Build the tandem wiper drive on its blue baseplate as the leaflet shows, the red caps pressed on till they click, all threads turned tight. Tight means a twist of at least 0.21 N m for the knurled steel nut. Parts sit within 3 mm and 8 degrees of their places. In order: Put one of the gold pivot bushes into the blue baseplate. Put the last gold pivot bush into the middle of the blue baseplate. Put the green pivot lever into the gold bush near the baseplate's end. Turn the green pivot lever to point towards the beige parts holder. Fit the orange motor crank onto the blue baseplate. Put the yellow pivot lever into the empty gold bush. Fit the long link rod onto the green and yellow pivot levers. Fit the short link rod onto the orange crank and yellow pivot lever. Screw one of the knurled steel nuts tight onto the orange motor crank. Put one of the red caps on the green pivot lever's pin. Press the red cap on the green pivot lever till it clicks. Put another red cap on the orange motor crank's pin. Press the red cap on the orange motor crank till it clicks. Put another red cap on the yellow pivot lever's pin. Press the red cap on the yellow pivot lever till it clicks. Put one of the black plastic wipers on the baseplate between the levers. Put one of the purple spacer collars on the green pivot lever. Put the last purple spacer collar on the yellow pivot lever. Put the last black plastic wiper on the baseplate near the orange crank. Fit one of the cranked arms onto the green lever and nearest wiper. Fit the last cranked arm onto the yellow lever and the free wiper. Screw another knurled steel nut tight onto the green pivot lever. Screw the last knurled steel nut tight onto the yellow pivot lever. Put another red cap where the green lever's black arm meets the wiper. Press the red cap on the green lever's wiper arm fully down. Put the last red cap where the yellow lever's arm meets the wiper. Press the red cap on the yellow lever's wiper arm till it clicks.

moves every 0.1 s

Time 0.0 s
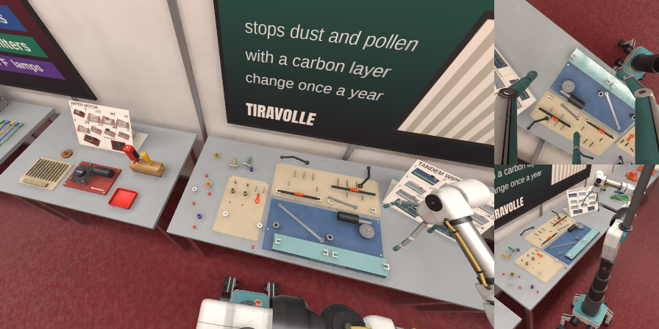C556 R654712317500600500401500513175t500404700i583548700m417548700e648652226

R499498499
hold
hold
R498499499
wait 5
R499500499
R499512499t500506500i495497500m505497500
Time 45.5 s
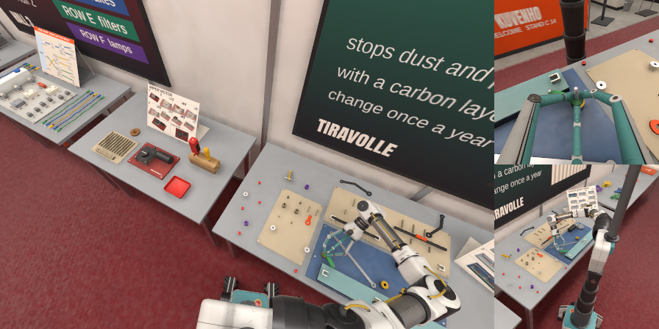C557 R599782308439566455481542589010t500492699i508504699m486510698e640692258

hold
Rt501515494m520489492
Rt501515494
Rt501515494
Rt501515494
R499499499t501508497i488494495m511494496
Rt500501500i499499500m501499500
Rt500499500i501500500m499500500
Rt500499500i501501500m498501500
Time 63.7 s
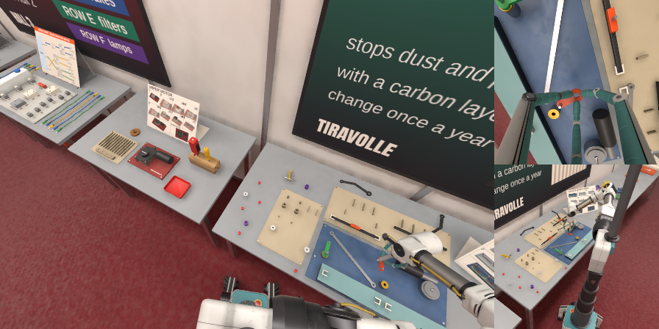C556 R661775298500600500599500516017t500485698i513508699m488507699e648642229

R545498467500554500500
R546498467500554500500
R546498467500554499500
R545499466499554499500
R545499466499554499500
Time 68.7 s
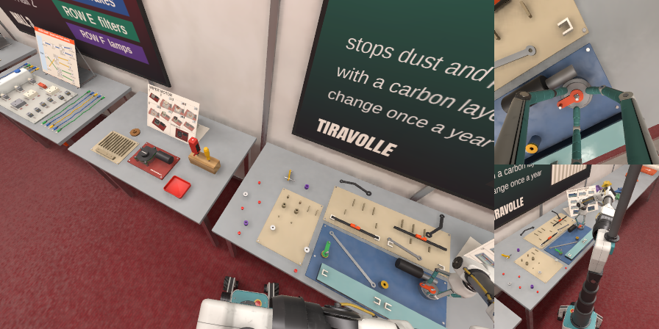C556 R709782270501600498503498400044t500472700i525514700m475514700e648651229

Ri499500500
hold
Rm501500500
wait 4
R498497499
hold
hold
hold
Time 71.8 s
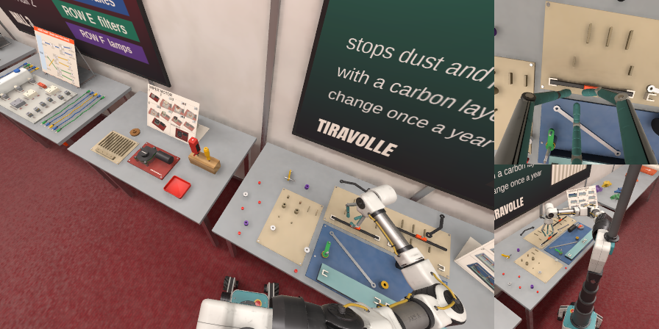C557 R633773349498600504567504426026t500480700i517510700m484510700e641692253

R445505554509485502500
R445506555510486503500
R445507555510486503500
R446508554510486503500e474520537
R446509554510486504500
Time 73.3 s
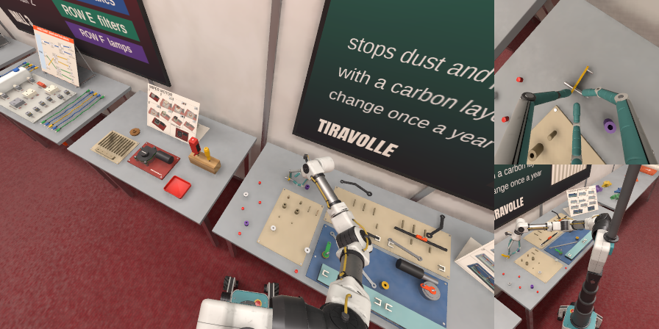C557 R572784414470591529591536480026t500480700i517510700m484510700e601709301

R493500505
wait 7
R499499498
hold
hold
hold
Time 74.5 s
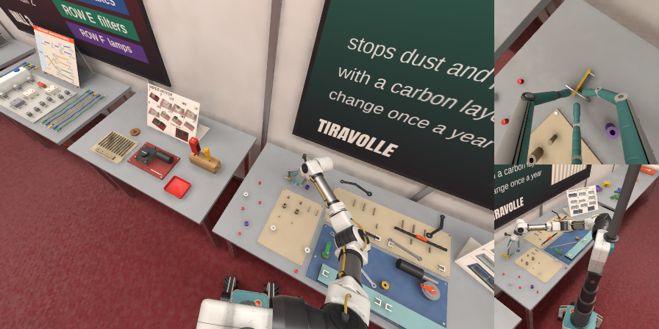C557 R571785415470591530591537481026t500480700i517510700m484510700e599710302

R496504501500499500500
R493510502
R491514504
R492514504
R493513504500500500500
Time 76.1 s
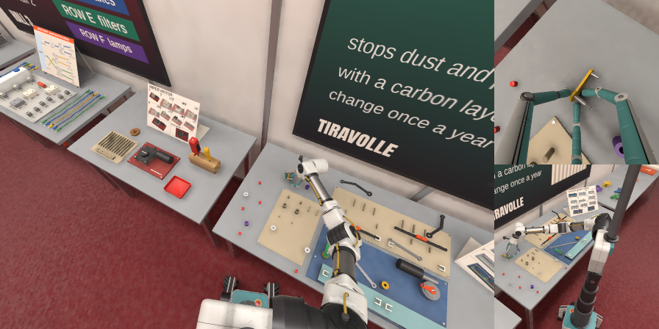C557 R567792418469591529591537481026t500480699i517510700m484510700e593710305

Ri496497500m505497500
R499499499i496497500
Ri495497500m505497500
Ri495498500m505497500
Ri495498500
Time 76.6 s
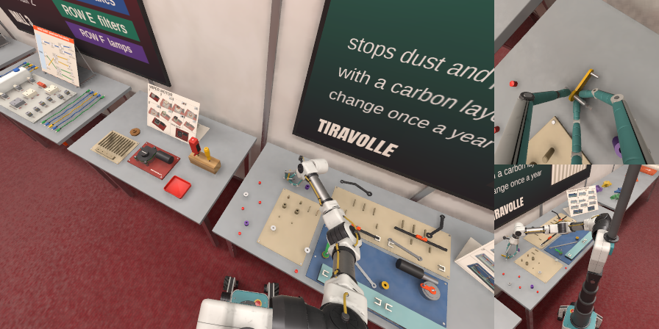C557 R568792418469591529591537481017t500479699i510506700m490506700e593710305

Ri495497500m505497500
Rt500503499i495497498m505497498
Rt500510497i487493494m513493494
Rt500517494i479489489m521489489
Rt500517494i478488489m522488489
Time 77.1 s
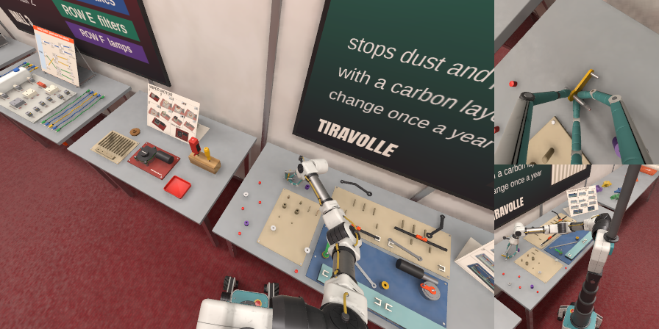C557 R567793418469591529591537481011t500481698i507504699m493504699e593710305

hold
R499499499t500515496
hold
Rt500514496
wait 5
R500487496
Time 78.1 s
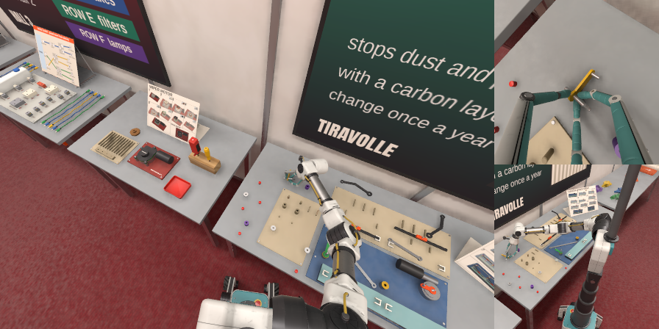C557 R567793418469591529591537481010t500482698i507504699m493504699e592710305

R503475492500500499500
R511468479499499496500
R520468463497499492500e539496475
R529475449495498488500e545496467
R534480440495497486500e547495462
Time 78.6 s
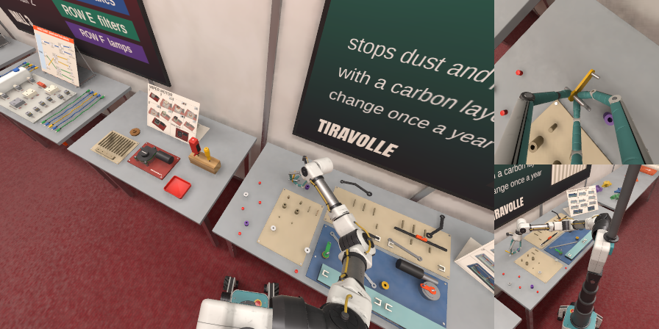C557 R574783408476593526594529481010t500482698i507504699m493504699e605710297

R537484435494497485500e545495460
R537485434494497484500e542492459
R538486434494497484500i479489490m521487489e539489460
R537487434494497484500e537486460
R537488433494498484500
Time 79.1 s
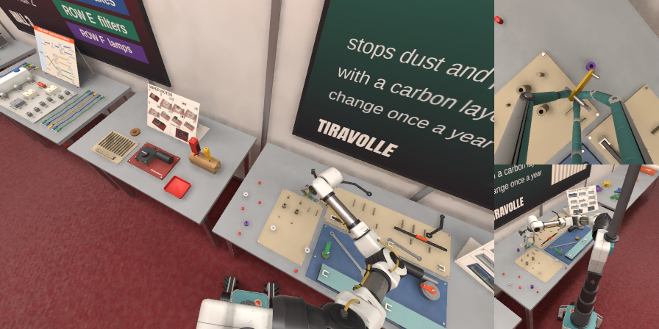C557 R591778380497598519599506484010t500482698i507504699m493504699e623707279

R537488434494498484500
R538489434494497484500
R538491434495497484500
R538493433495497484500
R537494433495498484500e526472458
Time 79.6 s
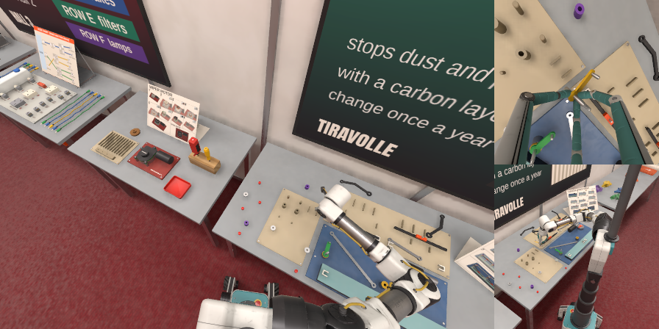C557 R609774352520597513598482488010t500482698i507504699m493504699e636699261

R537495433495498484500
R537496434495498484500
R537498433495497484500
R537499433495497484500
R538500433496497484500
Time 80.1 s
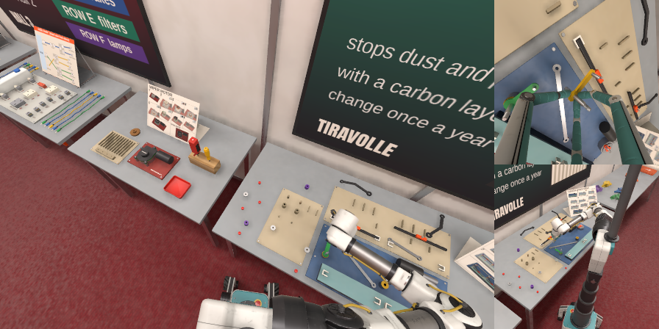C557 R627772324541591508591459494010t500482698i507504699m493504699e644686244

R538501433496498484500
R538502433496498483500i478490490m521486489
R537503433496498483500
R537504433496497483500
R537504434496497484500
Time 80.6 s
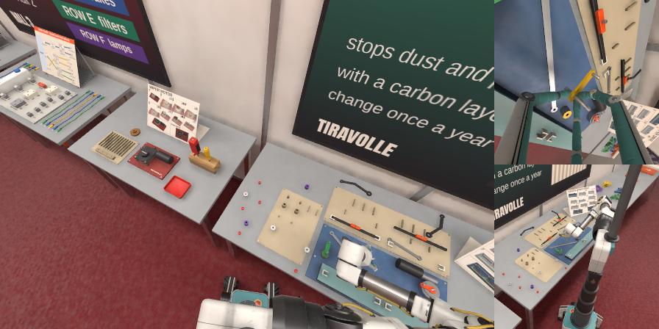C556 R644773296562579505579438499010t500482698i507504699m493504699e648670231

R536504436497498485500
R533503441497498486500
R525504454498499489500
R517504468498499492500
R509502482
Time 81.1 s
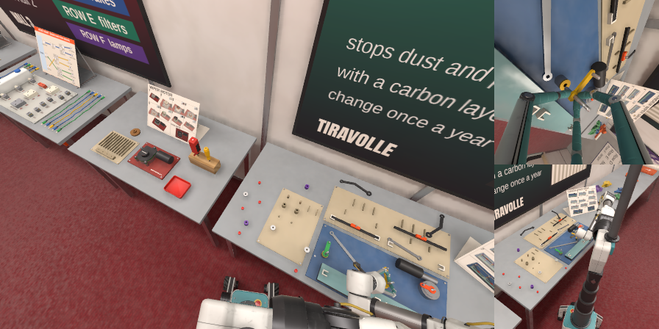C556 R658775274575566504566425504010t500482698i507504699m493504699e649661227

R504500492500500497500
R500499497500500499500
hold
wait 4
R498498501
hold
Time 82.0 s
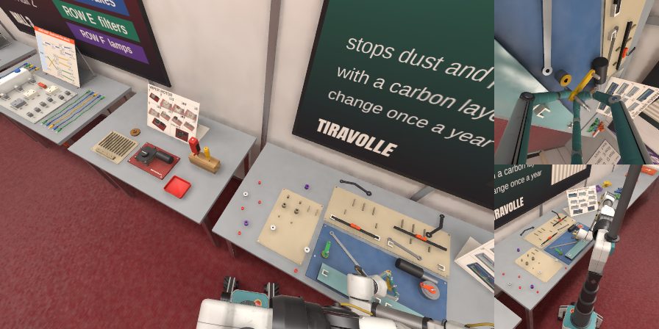C556 R660775272576565504565424505010t500482698i507504699m493504699e648661227

hold
R499499500
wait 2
R499499501
R499500503501500499500
R499500505
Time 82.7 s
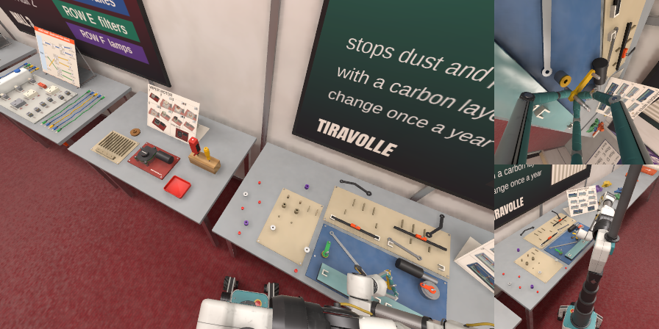C556 R660775273576565504565424504010t500482698i507504699m493504699e648662227

R499501506501500498500
R499502505
R499504504
R499505503
R499505502
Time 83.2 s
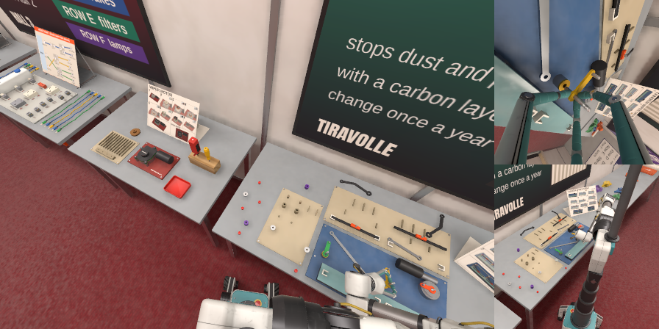C556 R660777275577563505563423504010t500482698i507504699m493504699e648666228

R498506501
R498506500
R498506500
R498506500
R498496500
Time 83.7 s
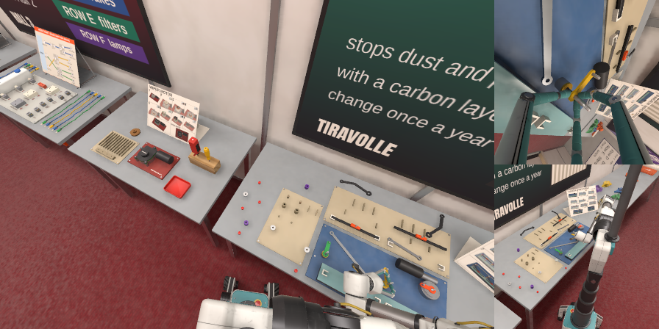C556 R660780276577563505563422504010t500482698i507505699m493505699e648669228

hold
hold
hold
hold
hold
R498500499
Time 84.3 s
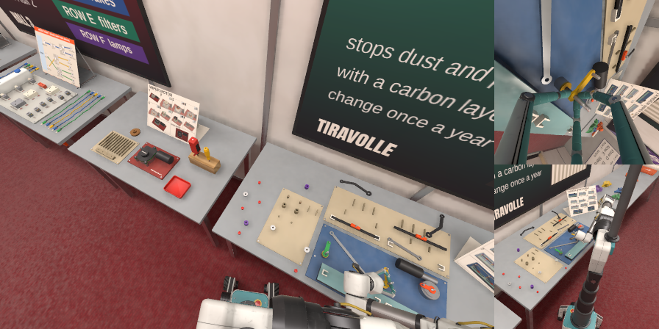C556 R660779276577563505563423504010t500482698i507505699m493504699e648668228

R498502499
R498505499
R498506500501500500500
R498507500
R498506500
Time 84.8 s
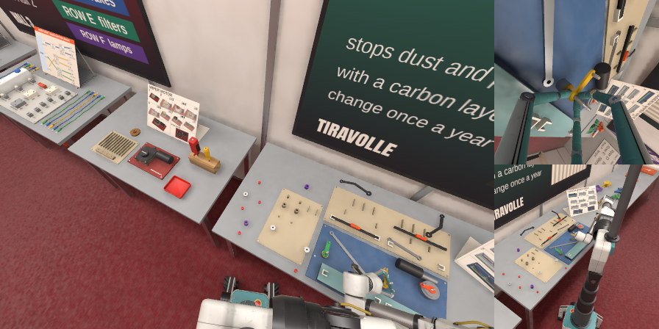C556 R660781276577563505563422503010t500482698i507505699m493505699e647670228

hold
hold
hold
Rt500512497i479491491
Rt500506498i490495496m510493495
Rt500500499i500500501m500500501
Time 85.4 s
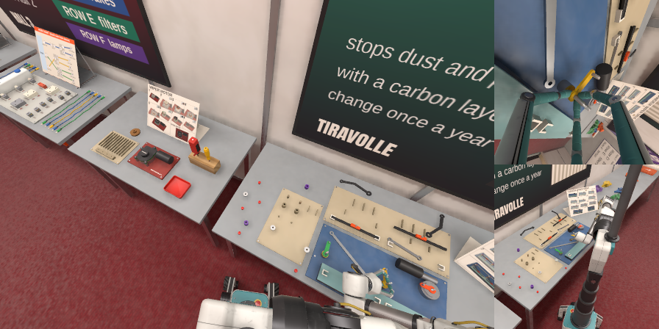C556 R660782276577563505563422503011t500482698i507505699m493505699e647671228

Rt500499500i501500500m499501500
Rt500498500i501501499m499501500
Rt500497500i501501499m499501499
Rt500496500i502501499m498501499
Rt500492501i509505500m492504500
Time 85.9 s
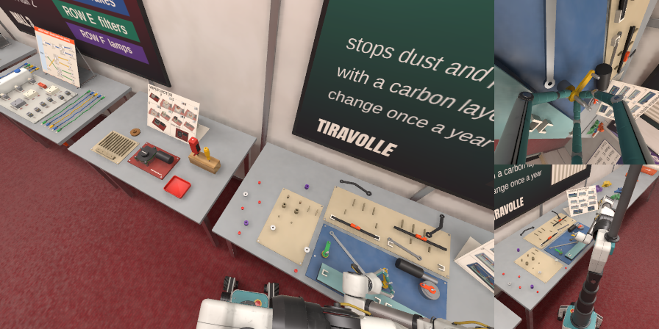C556 R660782276577563505563422503016t500481697i510507699m490507699e647671228

Rt500490502m491504500
Rt500488503
Rt500487503
R495501499t500486503i501500500
R489501499t500486503
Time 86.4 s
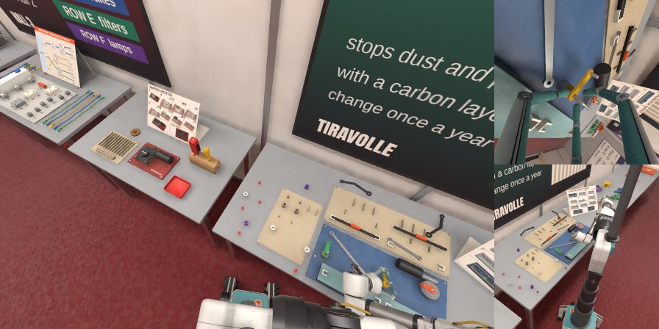C556 R660781276578563505563422503031t500478698i518511699m482511699e648670228

R484499498t500485503
R482496498t500484503
R485486498t500493501
R488472499t500508499
R495465500499503506500t500512498
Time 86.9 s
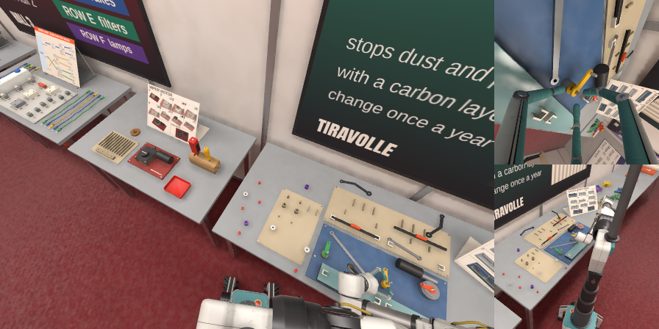C556 R654776275577564505564423503037t500469700i518511699m482511699e648670228

R504466501499508516500t500511499
R512472501500514528500t500507499
R516479501502520538500t500504500
R516483501505522542500
R514486502507521540500
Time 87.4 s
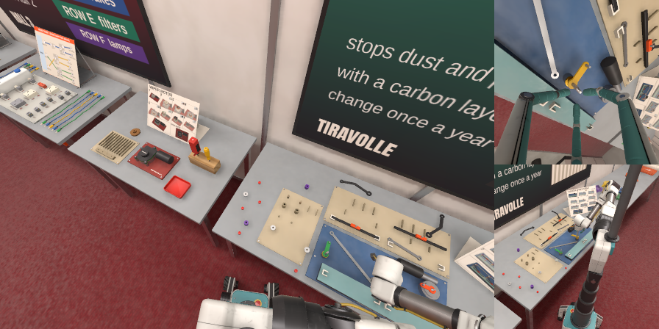C556 R657769274542590492589457485030t500478699i518511699m482511699e647636225

R514488502509519536500e484450486
R513494502510517532500
R512501501510515527500
R507512501508510519500
R503522501
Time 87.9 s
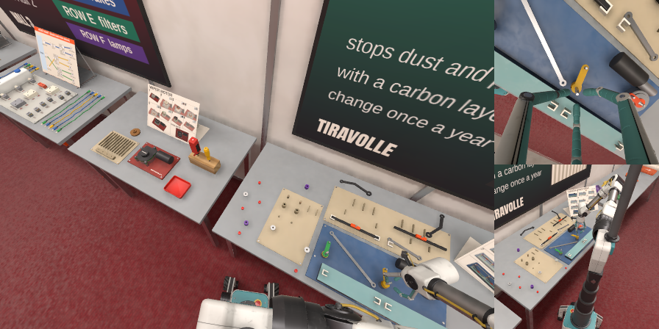C556 R660770276502600500593498463030t500478699i518511699m482511699e642623221

R499528500
R498528499500501501500
R498520498
hold
R498503499
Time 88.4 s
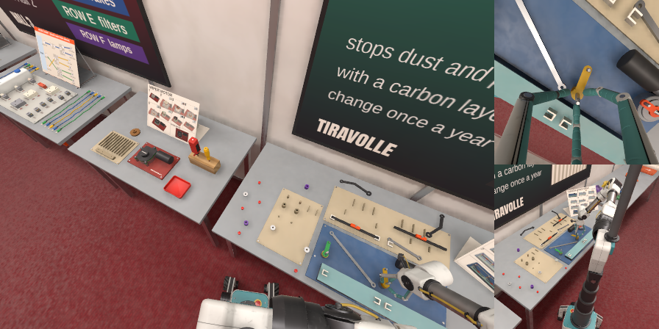C556 R659779276500600500592500461030t500478699i518511699m482511699e644631223

hold
hold
hold
Rt500504500i497498500m503498500
Rt500505500i496497500m504498500
Rt500505500
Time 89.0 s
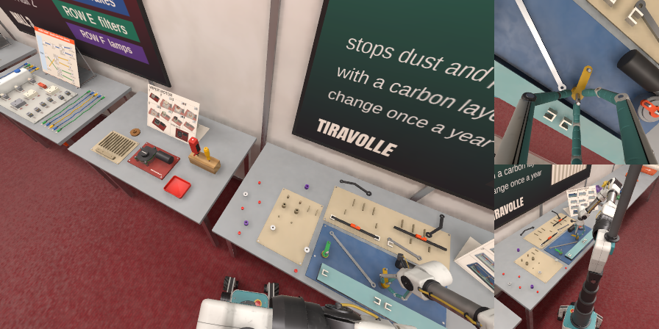C556 R659780276500600500592500461023t500483699i515509699m485509699e645631223

Rt500505500i496498500m504498500
Rt500505500i496498500m504498500
Rt500505500i496498500m504498500
Rt500505500i496498500m504498500
Rt500505500i496498500m504498500
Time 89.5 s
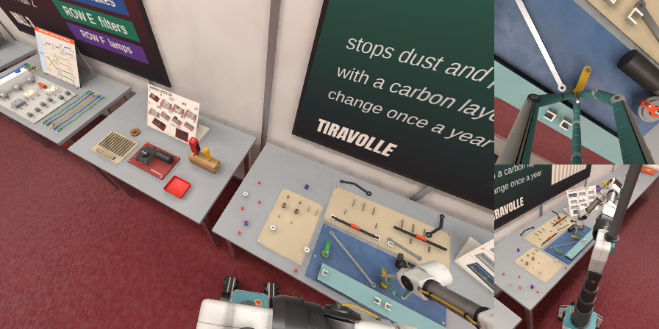C556 R659779276500600500592500461010t500490699i510506699m490506699e645631223

Rt500505500i496497500m504498500
Rt500505500i500499500m500499500
Rt500503498i495497498m505497498
Rt500507496i489494495m510494495
Rt500509495i484492493m515491493
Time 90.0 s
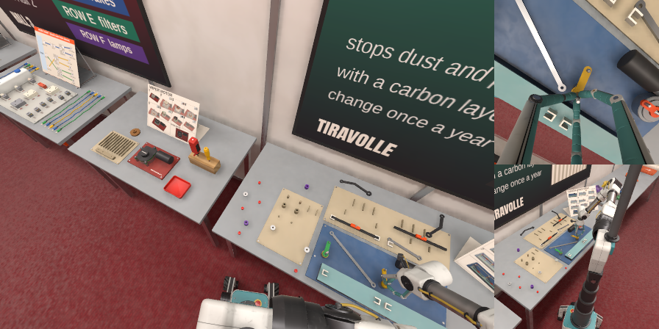C556 R659780276500600500592500461005t500494698i509505699m491505699e645631223

Rm514492494
hold
Rt500508497m514494494
hold
hold
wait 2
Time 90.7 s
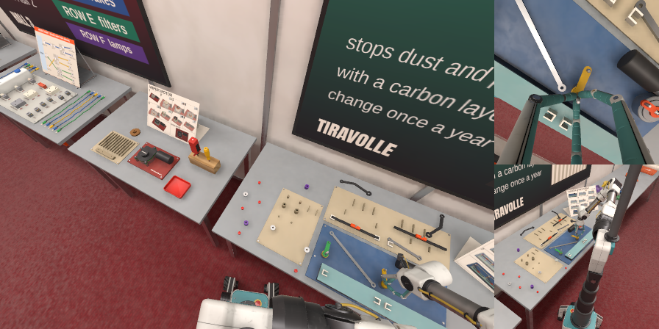C556 R659780276500600500592500461005t500494698i509505699m491504699e645631223

R499498499500510500500
R499498499500523500500
R499500499500525500500t500508498i484494494m515494495
R498502499
R498504499
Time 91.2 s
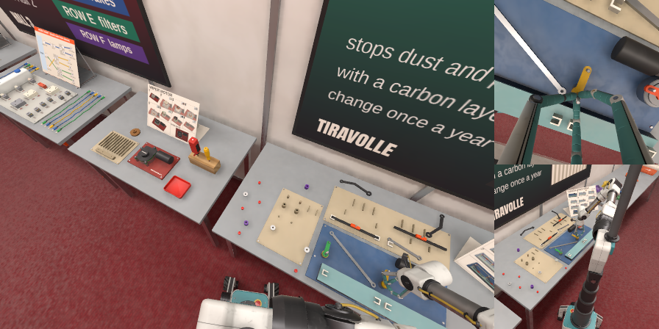C556 R660780276500600500581500441004t500494699i509505699m491505699e645632223

R498505499
R498506499
R499499499
Rt500506497i485495494m516496494
hold
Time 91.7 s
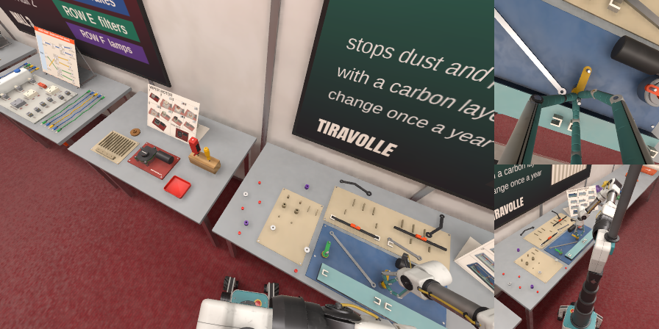C556 R660780276500600500580500440003t500496698i509505699m491504699e645632223

hold
hold
Rt500505499m517497494
R498498499t500502499i492498497m508499497
Rt500500499i499500500m500499500
Rt500499500i501500500m499500500
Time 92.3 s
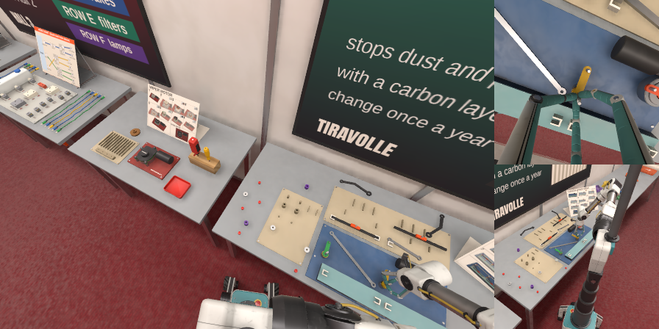C556 R660780276500600500580500441005t500495698i509505699m491504699e645632223

Rt500499500i501501500m499501500
Rt500498500i501501500m499502500
Rt500497500i502502500m498502500
Rt500491501i505503500m495503500
Ri504503500m496503500
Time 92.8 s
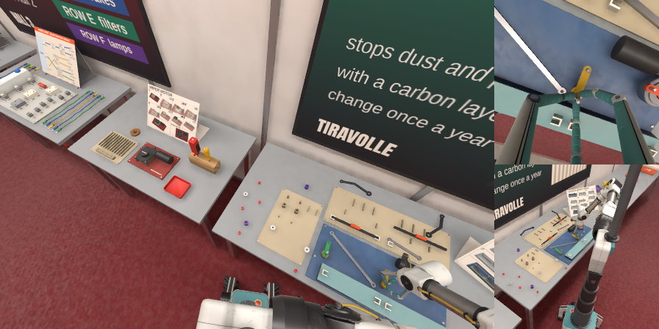C556 R660780276500600500580500441014t500490698i513507699m488506699e645632223

Rt500494501i502501500
hold
Rt500498500
Rt500499500
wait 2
R498486500t500494500i505503500m495504500
R496473501500499500500t500493500m494504500
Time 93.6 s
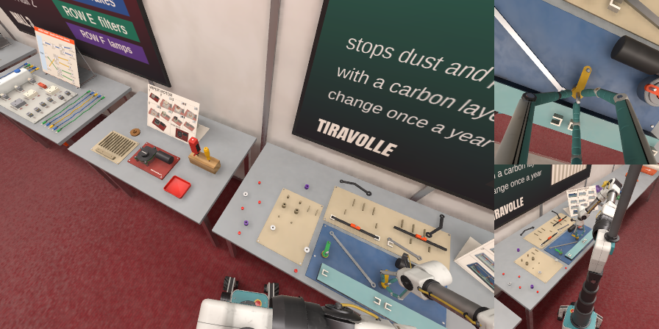C556 R659779276500600500580500441024t500482699i516509699m484509699e645631223

R492467506500489499500i505503500
R487471510500477500500m498501500
R481480516500462500500
R478487520500452500500
R475494523500446500500
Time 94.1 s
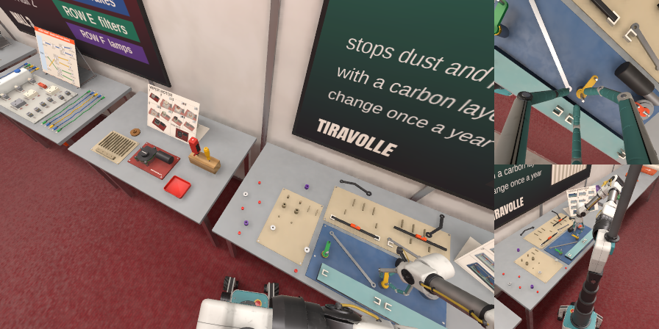C556 R656769280501600501594500466035t500476699i521512699m479512699e643624222

R474498524500444500500
R475502525500444500500
R474506525500444500500
R473513525500444500500
R472519525500444500500
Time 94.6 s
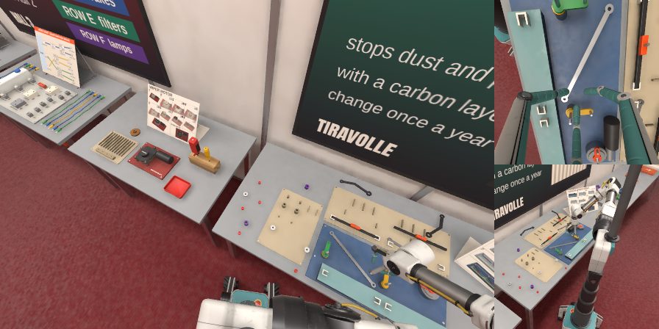C556 R644770291500600501585499552035t500476699i521512699m479512699e645632226

R473524526500444500500
R474527525500444500500
R475527524500447500500
R477525521500453500500
R482519516500463500500
